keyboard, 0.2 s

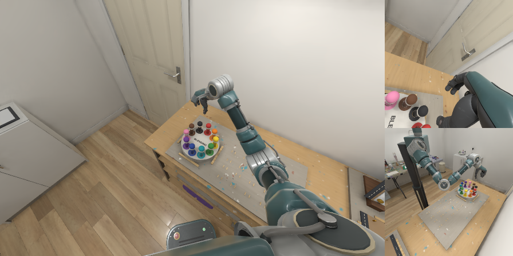R 44 465 510, 4 100 7, -51 -4 86, 55, tips 15 12 125, 24 81 126, 6 82 125, -10 40 66, -22 39 60. Base. Camera 716, 0 78 63, 100 0 0

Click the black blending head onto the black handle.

esc
